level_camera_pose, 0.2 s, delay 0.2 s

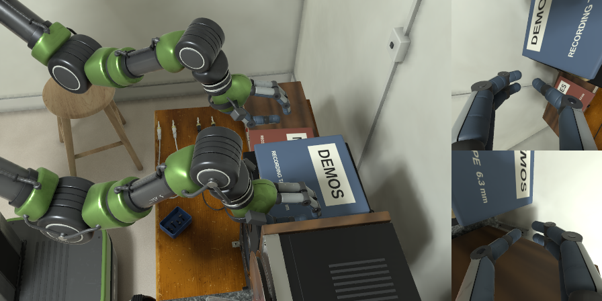R 141 768 446, 86 51 9, 49 -85 17, 17, tips 0 -18 145, 12 17 146, -12 17 146. L 108 769 689, 86 51 2, -50 85 -17, 18, tips 0 18 146, 12 -17 147, -12 -17 147. Camera 1291, 0 79 61, 100 0 0
R535692362586551509549415517017t500500500i500500500m500500500 L527692422586551502450585483018t500500500i500500500m500500500

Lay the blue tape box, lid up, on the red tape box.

R545700364585551510549415517018t500501500i500501501m500501501 L536700423586552503450585482018i500500499m500500499
